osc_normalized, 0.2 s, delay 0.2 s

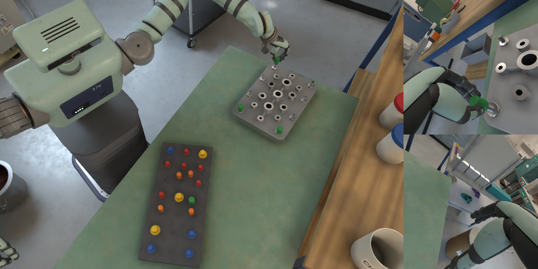R 508 -323 335, 0 0 -100, 98 -21 0, 81, tips 13 -10 103, 18 89 104, 3 90 105. L 432 674 88, 0 4 -100, -49 -87 -3, 10, tips 13 -28 104, 21 -51 106, 6 -51 105. Base. Camera 845 -125 908, -37 35 -86, 68 74 1

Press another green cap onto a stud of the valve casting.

[0.000, 0.000, 0.000, 0.000, 0.000, 0.000, -1.00, 0.000, 0.000, 0.000, 0.000, 0.000, 0.000, 0.000, 0.000, 0.000, -0.004, -0.003, -0.061, 0.005, -0.004, 0.001, 1.00, 0.000, 0.000, 0.000, 0.000, 0.000, 0.000, 0.000, 0.000, 0.000, 0.000, 0.000, 0.000]
